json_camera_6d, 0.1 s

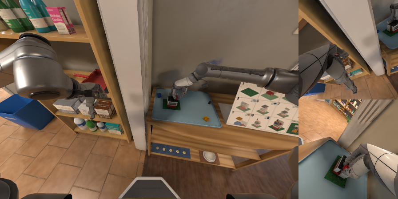R 188 -18 681, -2 70 72, -99 -11 8, 5, tips 16 37 134, 26 60 136, 7 56 135, -11 47 60. L -225 25 447, 0 71 71, 0 71 -71, 104, tips 9 10 133, 25 -112 135, 6 -113 135, -11 -113 131. Base. Camera 565, 0 -70 -71
{"right": {"position": [0.188, -0.018, 0.681], "rotation": [-0.134, 0.710, -0.691, -0.991, -0.109, 0.079], "gripper": 0.005, "thumb": [0.016, 0.037, 0.134], "index": [0.026, 0.060, 0.136], "middle": [0.007, 0.056, 0.135], "ring": [-0.011, 0.047, 0.060]}, "left": {"position": [-0.225, 0.025, 0.447], "rotation": [1.000, 0.000, 0.000, 0.001, 0.709, -0.705], "gripper": 0.104, "thumb": [0.009, 0.010, 0.133], "index": [0.025, -0.112, 0.135], "middle": [0.006, -0.113, 0.135], "ring": [-0.011, -0.113, 0.131]}, "base": [0.000, 0.000, 0.000]}

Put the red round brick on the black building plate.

{"right": {"position": [0.189, -0.018, 0.681], "rotation": [-0.133, 0.709, -0.692, -0.991, -0.108, 0.079], "gripper": 0.000, "thumb": [0.018, 0.045, 0.132], "index": [0.024, 0.054, 0.133], "middle": [0.007, 0.055, 0.134], "ring": [-0.011, 0.047, 0.060]}, "left": {"position": [-0.225, 0.025, 0.447], "rotation": [1.000, 0.000, 0.001, 0.001, 0.710, -0.704], "gripper": 0.104, "thumb": [0.009, 0.010, 0.133], "index": [0.025, -0.112, 0.135], "middle": [0.006, -0.113, 0.135], "ring": [-0.011, -0.113, 0.131]}, "base": [0.000, 0.000, 0.000]}
